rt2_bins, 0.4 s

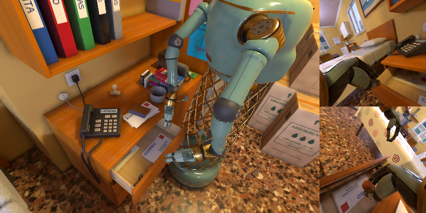R 268 40 196, -5 -12 -99, 42 90 -13, 19, tips 12 21 104, 18 53 105, 3 53 105. L 315 261 248, 41 -41 -82, -90 -32 -29, 5, tips 13 -30 105, 18 -48 106, 4 -49 106. Camera 457 605 874, -17 -71 -68, -98 16 7

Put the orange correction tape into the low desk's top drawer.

0 128 128 97 128 128 128 242 128 128 128 128 128 128 128 128 128 128 128 97 127 128 128 239 128 128 128 128 128 128 128 128 128
